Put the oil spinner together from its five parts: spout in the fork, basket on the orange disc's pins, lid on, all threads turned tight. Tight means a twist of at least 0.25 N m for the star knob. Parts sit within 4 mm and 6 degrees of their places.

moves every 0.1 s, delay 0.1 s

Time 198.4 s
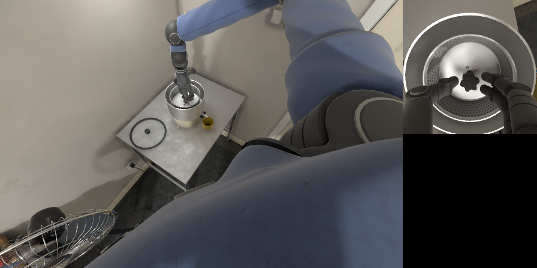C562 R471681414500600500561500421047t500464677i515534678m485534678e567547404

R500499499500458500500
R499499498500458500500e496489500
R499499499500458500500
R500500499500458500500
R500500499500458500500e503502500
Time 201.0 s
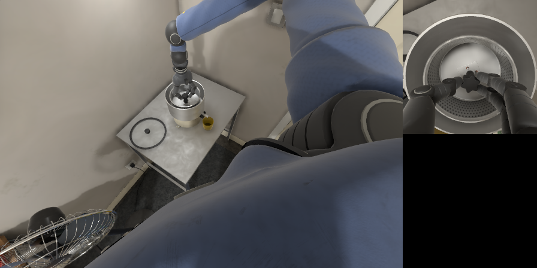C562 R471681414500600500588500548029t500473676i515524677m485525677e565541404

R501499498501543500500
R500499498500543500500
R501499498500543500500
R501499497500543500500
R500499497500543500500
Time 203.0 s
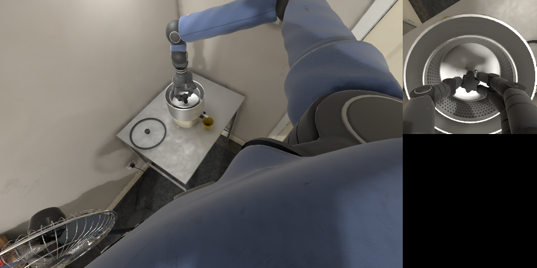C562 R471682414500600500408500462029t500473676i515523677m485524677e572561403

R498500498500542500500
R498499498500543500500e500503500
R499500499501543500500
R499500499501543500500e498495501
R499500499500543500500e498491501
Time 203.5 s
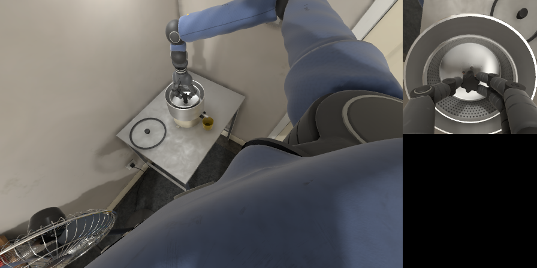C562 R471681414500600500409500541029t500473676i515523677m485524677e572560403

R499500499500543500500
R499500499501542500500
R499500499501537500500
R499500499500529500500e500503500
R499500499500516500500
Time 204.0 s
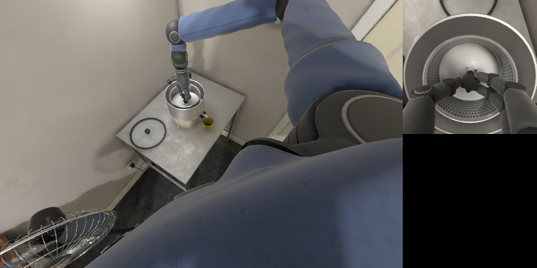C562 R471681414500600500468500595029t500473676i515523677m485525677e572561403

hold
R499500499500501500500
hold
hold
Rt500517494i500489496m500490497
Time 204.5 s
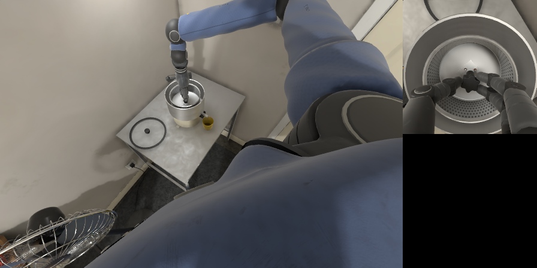C562 R471681414500600500478500597029t500473676i515523677m485524677e572560403

R500500499501499500500t500506498i500496499m500496499
R500500499501498500500t500499500i500501500m500501500
R500500499500496500500t500498500i500502500m500502500
R499500499500487500500t500497500i500503500m500503500
R500500499500476500500t500497500i500504500m500504500
R500500499500467500500t500495500i500508500m500506500
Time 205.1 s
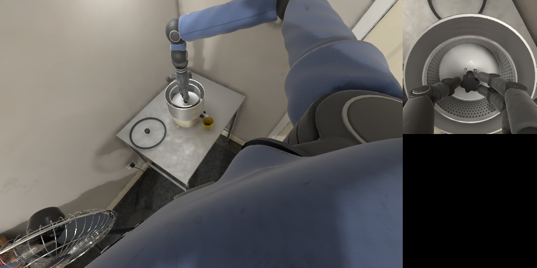C562 R471681414500600500468500595034t500469676i515525677m485527677e572560403

R500499498500461500500t500495500i500507501m500505501e497491501
R499499498500459500500t500495500m500504501
R499500498500458500500t500499500
R500501498500458499500i500501500e497492501
R500499499500458499500i500501500m500501500
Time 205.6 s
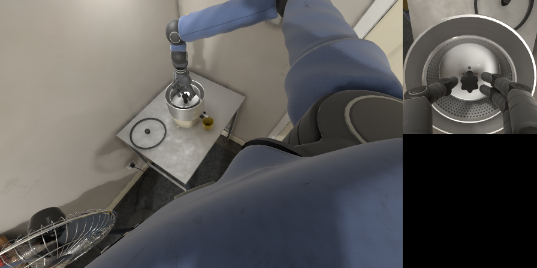C562 R471681414500600500410500544048t500463676i515533678m485533678e571556404

R500499498499458500500
R500500498499458500500e497493501
R500500499500459500500
R499500499500458500500e495491502
R500500498500458500500
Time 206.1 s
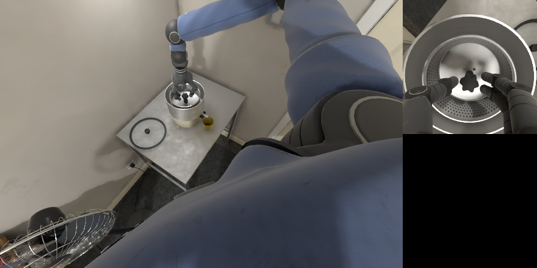C562 R471681414500600500405500468048t500464676i515534678m485534678e569551404

R499499498500458500500
R500500498500459500500e497490501
R500500498500459500500
R500500499500458500500
R500501498500458500500
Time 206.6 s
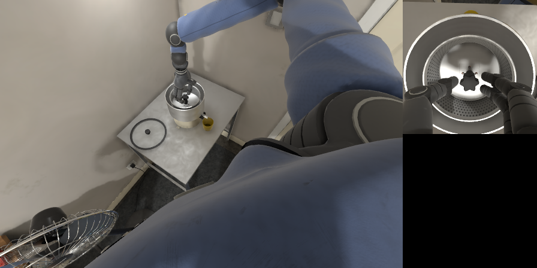C562 R471683414500600500450500414048t500464676i515534678m485534678e568549404

R500499499500458500500e496491500
R500500498500458500500
R500499499500458500500e495489500
R500498499500459500500
R499500499500458500500
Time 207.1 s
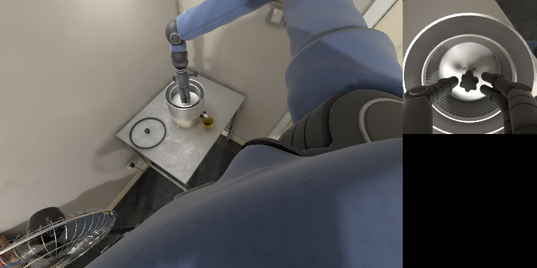C562 R471681414500600500526500404048t500464676i515534678m485534678e566542404

R500501498500458499500e501504500
R500500499500459500500
R501500499500459500500
R500499500500458500500
R499500499500458500500e501504501
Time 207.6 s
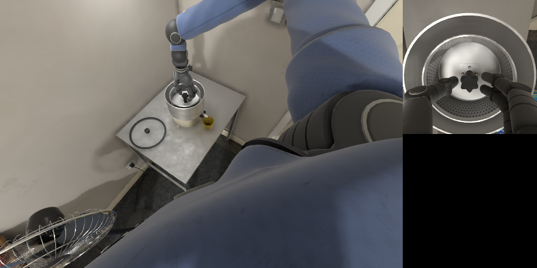C562 R472680414500600500587500450048t500464676i515534678m485534678e565540404

R499501498500458500500
R500501499500458500500
R500501498500458499500e499501500
R499499499500459500500e505507499
R500500499500458500500
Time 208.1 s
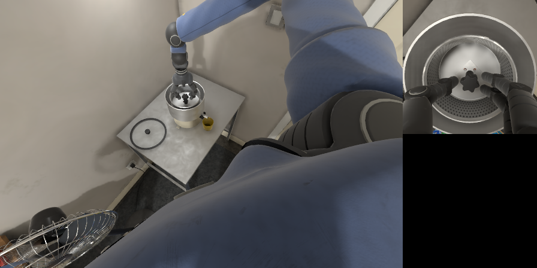C562 R471682414500600500596500527048t500464676i515534678m485534678e564541405

R501499499500458500500
R499498499500458500500
R499500498500460499500
R499500499500463500500
R500500499499470500500
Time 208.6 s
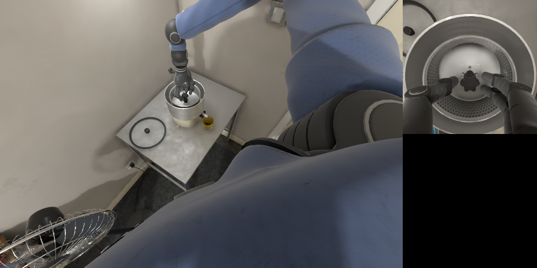C562 R471679414500600500542500591048t500464676i515534678m485534678e563537404

R501500499500483500500e496494501
R499500499500494500500
hold
hold
Rt500504500i500496500m500496500
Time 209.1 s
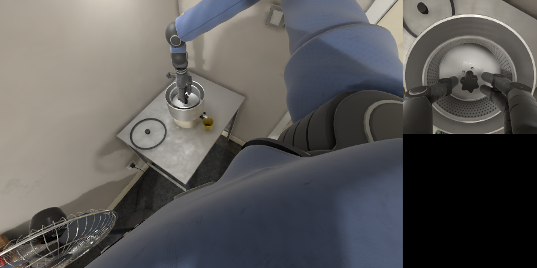C562 R471682414500600500521500598048t500464676i515534678m485534678e562537405

Rt500511500i500488500m500488500
R500500498500502500500t500511500
R500500498500504500500t500502500i500498500m500498500
R500500499501511500500t500508497i500497498m500497498
R500500499501520500500t500516494i500490496m500490496
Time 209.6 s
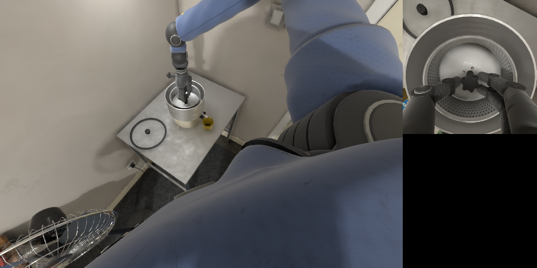C562 R471682414500600500524500597033t500471677i515525678m485526678e562538405

R500500499500531500500t500521492i500486495m500486495
R500500500500539500500
R500499500501542500500t500522492i500484495m500485496
R500499499501543500500m500486496e505508499
R501499499501543500500
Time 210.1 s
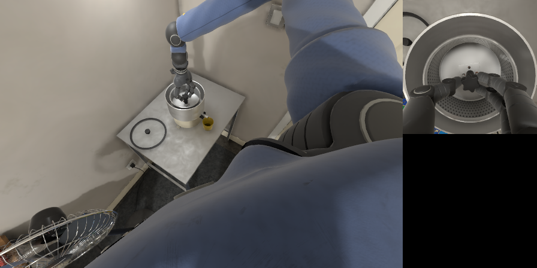C562 R471682414500600500573500568029t500472676i515524677m485523677e565543405

R501499499500543500500
R500500499500543500500
R501500499500543500500e505507500
R501500498501543500500
R501500498501542500500
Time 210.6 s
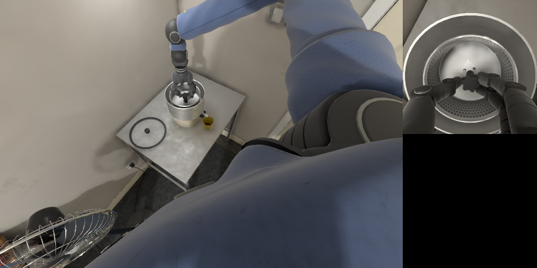C562 R471681414500600500600500494029t500472676i515524677m485523677e568546404

R501500498501542500500
R501500498500542500500
R501500497500543500500e502507500
R501500497500543500500
R500500497501542500500
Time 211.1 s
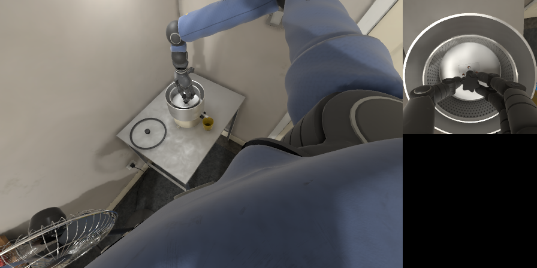C562 R471682414500600500565500424029t500472676i515524677m485522677e570552404

R500500497501542499500
R500500497500542500500
R500500497500542500500e504506499
R500500497500542500500
R500500497500542500500
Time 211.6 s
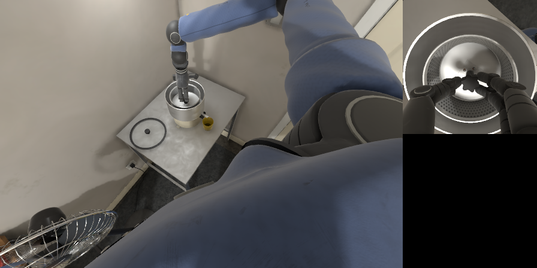C562 R471682414500600500492500400029t500472676i515524677m485522677e571556403

R500500496500542500500
R500500496501543500500e502507499
R499500497501542499500e499504500
R499500497500542500500e499503500
R499500497500542500500e497495501
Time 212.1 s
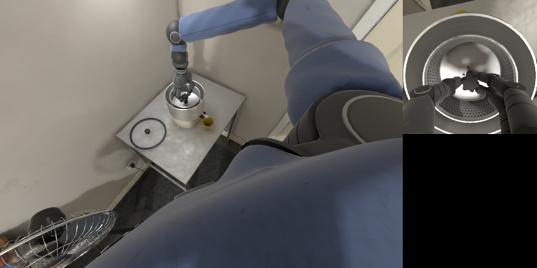C562 R471682414500600500423500437029t500472676i515524677m485522677e572560403

R499500497500542500500e497494501
R499500497500542500500
R499500497500543500500
R499500497501543500500e499504500
R498500498501542500500e497493501
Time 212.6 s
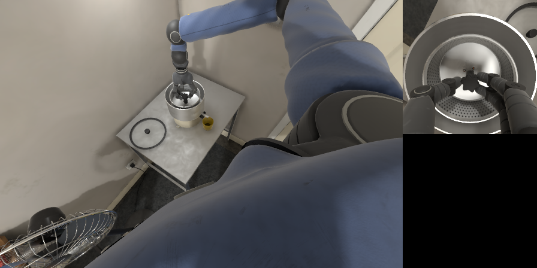C562 R471681414500600500402500520029t500472676i515524677m485522677e573561403

R498500498500542500500e497494501
R498500498500542500500
R499500498500542500500e500504500
R499500498500541500500
R499500498500536500500
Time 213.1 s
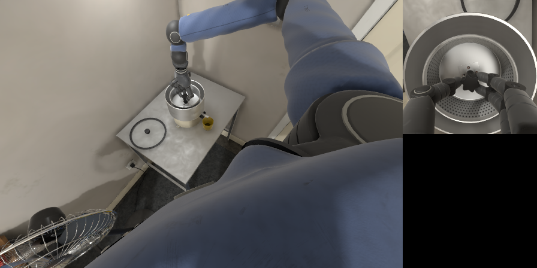C562 R471681414500600500439500579029t500472676i515524677m485522677e572560403

R499500499500529500500
R499500499500516500500
hold
hold
Rt500517494i500488496m500490497
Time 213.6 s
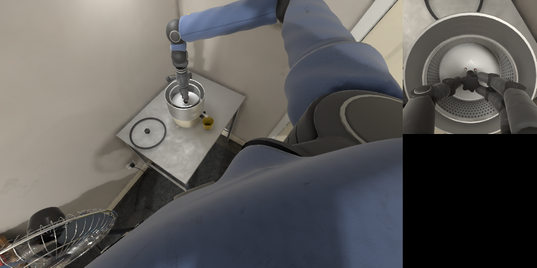C562 R471681414500600500477500597029t500472676i515524677m485523677e573562403

Rt500506498i500496499m500497499
R499500499500499500500t500499500i500501500m500501500
R499500499500496500500t500498500i500502500m500502500
R499500498500487500500t500497500i500503500m500503500
R499500498500476500500t500497500i500504500m500504500e497493501
R499500498500466500500t500494500i500507500m500509500
R499500499500460500500t500497500m500510500
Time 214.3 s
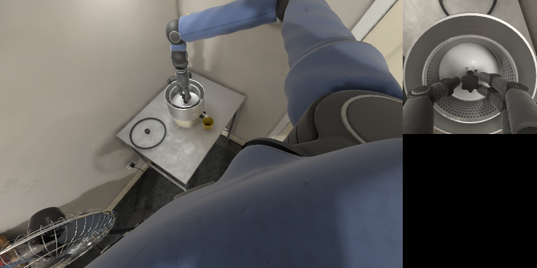C562 R471681414500600500453500588038t500467676i515528677m485527677e572561403

R500501498500457500500t500498500i500505500
R500499499500456500500m500503501e498491501
R500499499500456500500m500500501
R500500498500457500500
R500500498500457500500m500499500e497493501
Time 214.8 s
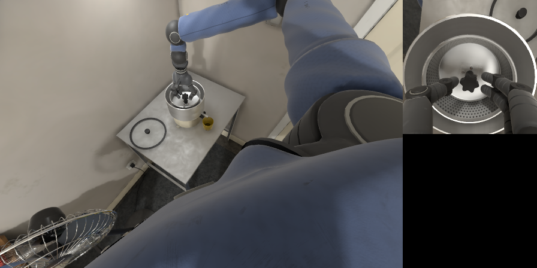C562 R471682414500600500402500518048t500465676i515534678m485535678e571557404

R500500499500457500500i500500501m500499500
R499500498500457500500e497491501
R500500498500457499500
R500499499500457499500
R499499499500457500500e497491501
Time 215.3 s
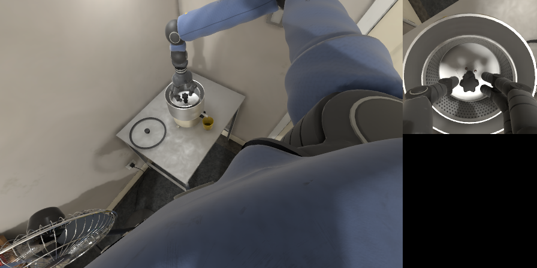C562 R471681414500600500415500448047t500465676i515534678m485534678e570552404

R499500498500457500500
R500500498500456500500e497488501
R500501498499457500500
R500499499499457500500
R500500498500457500500
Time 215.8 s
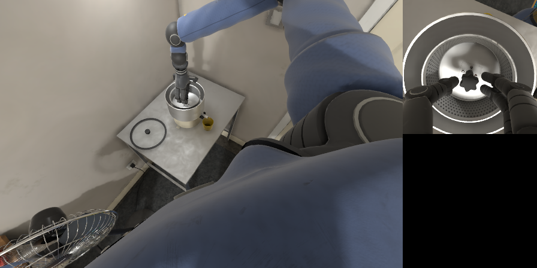C562 R471683414500600500480500402047t500465676i515534678m485534678e567549404

R500500499500457500500e496489500
R500500499500457500500
R500499499500456500500
R499498499500456500500e495488501
R500501498500457500500
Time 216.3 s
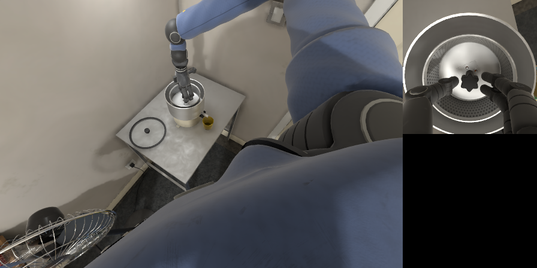C562 R471680414500600500558500419047t500465676i515534678m485534678e566541404

R500500499500457500500
R501502498500457500500e495490499
R500499499500457500500
R500499499500457500500
R499498499500456500500e500502501
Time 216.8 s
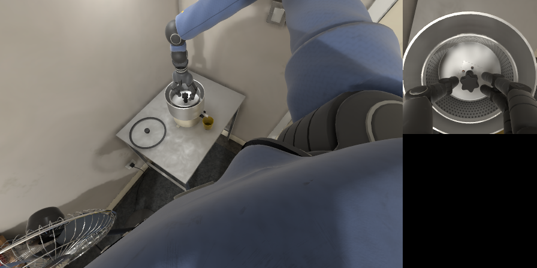C562 R472680414500600500599500486047t500465676i515534678m485534678e562535404

R499500499500456500500
R500501499500457500500
R500501498500457500500e500501499
R499499499500457500500e505506499
R500500499500458500500
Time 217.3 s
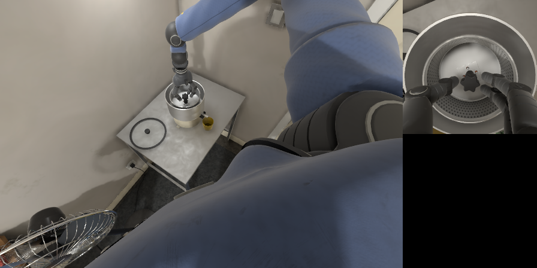C562 R471681414500600500577500563047t500465676i515534678m485534678e562534405

R500499499500462500500
R500501498500469499500
R499500499500482499500
hold
hold
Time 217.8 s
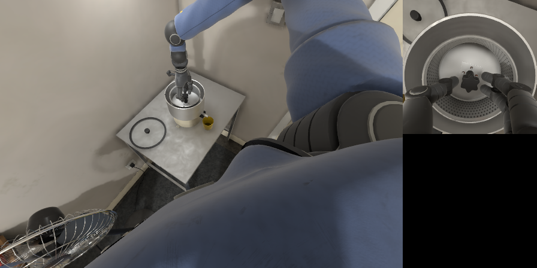C562 R471680414501600500534500594047t500465676i515534678m485534678e560533404

hold
Rt500508500i500491500m500491500
Rt500512500i500488500m500488500
R499500498500501500500t500502500i500497500m500498500
R499500498500504500500t500508498i500494498m500494498
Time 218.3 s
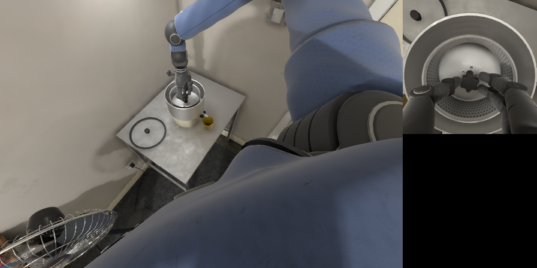C562 R471680414500600500534500594033t500471677i515526679m485526678e560533404

R500500499500512500500t500516494i500489496m500489496
R500500499500520500500t500522491i500483494m500483494
R501500499501531500500t500520492
R501499499501540500500t500522492i500483495m500483495
R501499498501543500500i500484495e507510500
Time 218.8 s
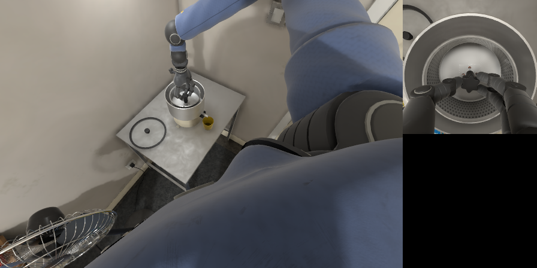C562 R471680414500600500567500574029t500473676i515524677m485525677e562536404

R501499498500544500500
R501500498500544500500
R501500498501544500500e505509500
R501500497501544500500
R500500497500544500500
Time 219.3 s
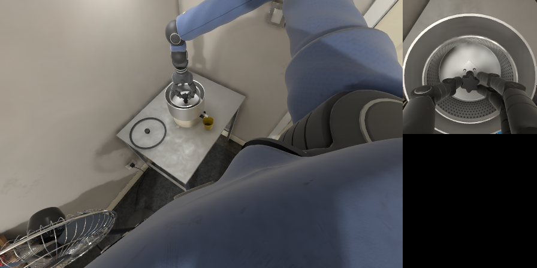C562 R472681414500600500600500501029t500473676i515524678m485525677e565543404

R500500497500544500500
R500500497500543500500e503510499
R500500497501544500500
R500500496501544500500
R500500496500544500500
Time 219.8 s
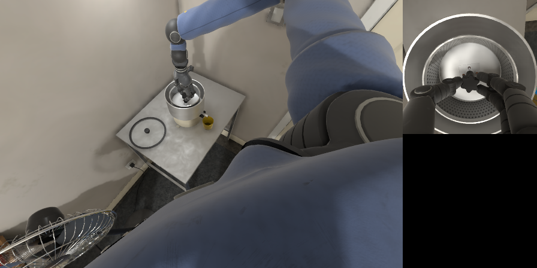C562 R471680414500600500568500427029t500473676i515523678m485525677e568547404

R500500497500543500500
R499500497500544500500e501505500
R499500496500544500500
R499500496500543500500
R499500497500543500500
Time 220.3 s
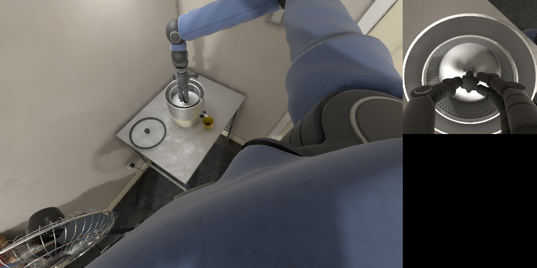C562 R472680414500600500492500400029t500473676i515523678m485525677e570552404

R499500497500544500500e500507500
R499500497501544500500
R499500497501543500500
R499500497500544500500
R499500498500544500500e499506500
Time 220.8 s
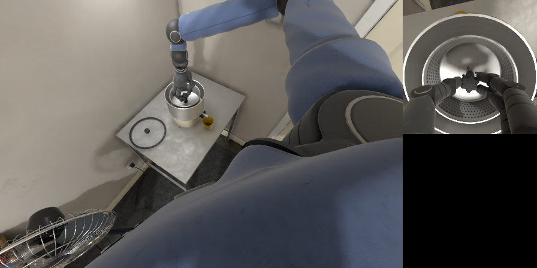C562 R472680414500600500422500438029t500473676i515523678m485525677e572556403

R498500498500544500500
R498500498500544500500
R499500498500544500500e497495501
R499500498501544500500
R499500498501544500500e499501500
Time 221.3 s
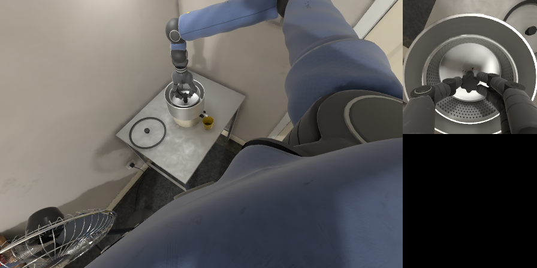C562 R471680414500600500401500516029t500473676i515523678m485525677e572558403

R499500499500544500500
R499500499500544500500
R500500499500544500500e502508499
R500500499500542500500
R500500498500537500500
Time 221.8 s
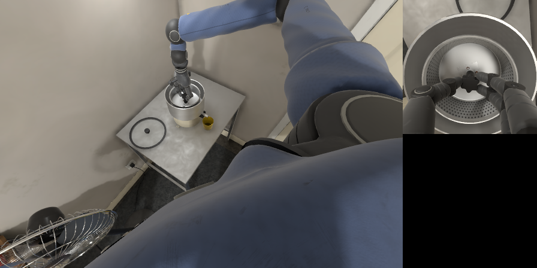C562 R471681414500600500445500583029t500473676i515523678m485525678e573561403

R500500498501529500500e502504499
R500500499501516500500
R500500499500506500500
hold
hold
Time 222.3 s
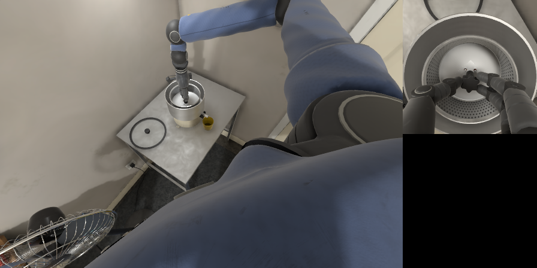C562 R471681414500600500477500597029t500473676i515523678m485525678e573564403

Rt500517494i500489496m500487496
R500500498500499500500t500506498i500496499m500496499
R500500498500498500500t500499500i500501500m500501500
R500500499500496500500t500498500i500502500m500502500
R500500499500487500500t500497500i500503500m500503500
R500500499500477500500t500496500i500504500m500504500
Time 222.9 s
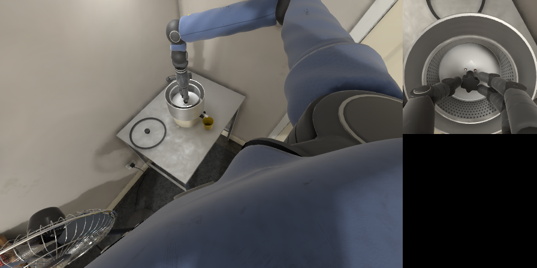C562 R471681414500600500468500595034t500470676i515526678m485527678e573563403

R500500498500467500500t500493500i500508500m500506500e498494501
R499500498500460500500t500493500m500505500
R499499499500458500500t500497500e495490502
R499500498500458499500m500502500
R499499499500458500500
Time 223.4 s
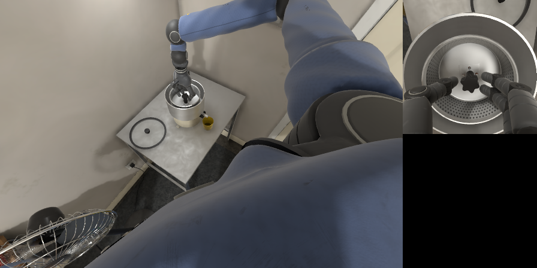C562 R471681414500600500418500557048t500463676i515534678m485533678e572560403

R500500498499458500500t500501500
R501500498500457500500e497493501
R500500499500457500500
R499499499500458500500
R500501498500458500500e497491501
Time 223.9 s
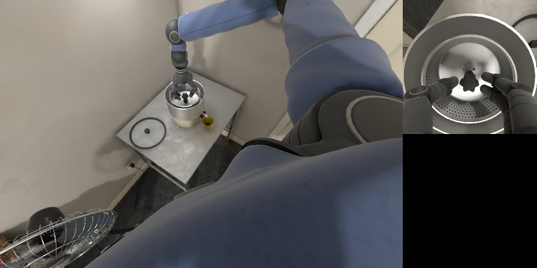C562 R471681414500600500402500480048t500464676i515534678m485534678e571556404

R500500498500458500500
R500499498500458500500
R500500498500457499500
R500500499500457499500e495490502
R499500499500458500500
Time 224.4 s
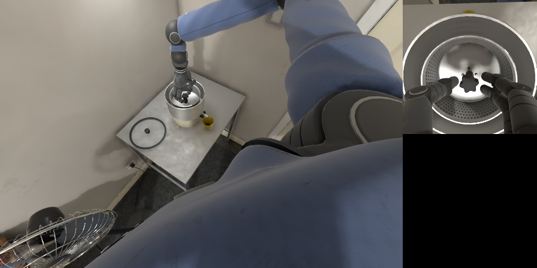C562 R471681414500600500453500412048t500464676i515534678m485534678e569550404

R499500498499458500500
R500500498499457500500e498490501
R500499499500457500500
R500499499500458500500
R501501498500458500500e497491500
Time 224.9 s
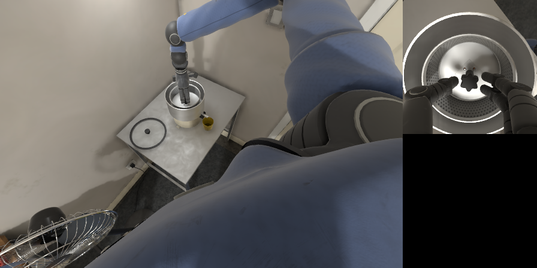C562 R471682414500600500523500403048t500464676i515534678m485534678e567548404

R500500499500458500500
R500499499500458500500
R499499499500458500500
R499500499500457500500
R500501499500457500500e501501500
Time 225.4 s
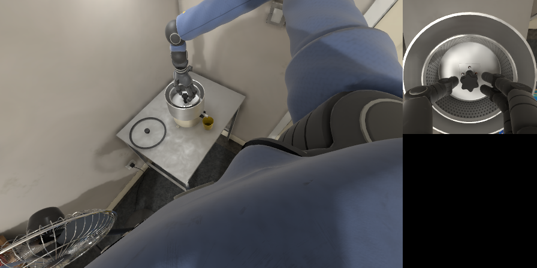C562 R471681414500600500586500449048t500464676i515534678m485534678e565542405

R500500499500458500500
R500500499500458500500
R500500498500458500500e497497500
R500500499500457500500e504505500
R500500499500458500500
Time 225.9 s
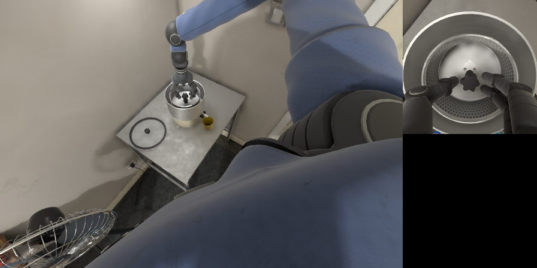C562 R471681414500600500596500526048t500464676i515534678m485534678e564541405

R500500499500463500500
R499500498500470500500
R499499498500482500500
hold
R500500499
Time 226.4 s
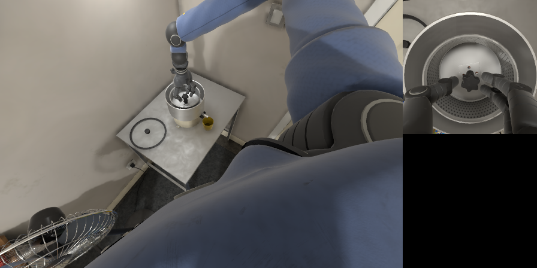C562 R471682414500600500570500572048t500464676i515534678m485534678e564541405

hold
Rt500504500i500496500m500496500
Rt500511500i500488500m500488500
Rt500511500
R500500499500501500500t500505499i500496499m500496499
R500500499500504500500t500512496i500492497m500493497
